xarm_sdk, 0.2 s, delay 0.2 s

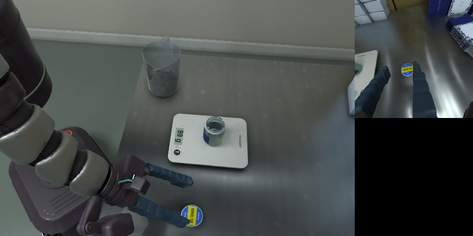R 723 177 829, 55 50 -67, 67 -74 0, 77. Camera 905 34 1503, -48 37 -79, 62 79 -1
arm.set_servo_cartesian([723.4, 177.4, 829.0, -179.6, -47.7, 41.8])
arm.set_gripper_position(564)

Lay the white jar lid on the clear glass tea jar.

arm.set_servo_cartesian([727.7, 173.6, 829.4, -180.5, -47.8, 41.3])
